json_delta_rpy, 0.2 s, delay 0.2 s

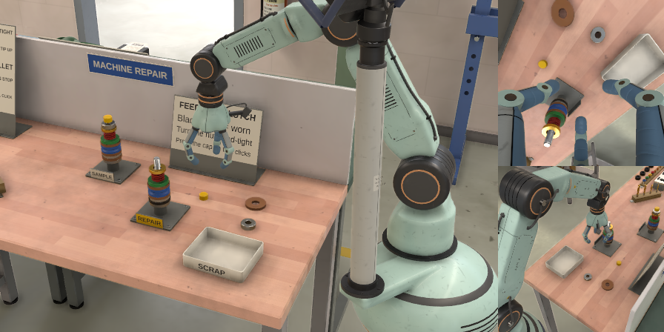R 413 293 198, 0 0 -100, -71 71 0, 66, tips 0 -41 146, 35 21 146, -36 21 146. Base. Camera -838 962 1000, 73 -46 -50, -52 -85 1

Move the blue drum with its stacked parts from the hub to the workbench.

{"arm": {"position": {"x": 32.9, "y": 34.1, "z": 4.7}, "rotation": {"roll": 0.2, "pitch": 0.0, "yaw": -2.2}}}
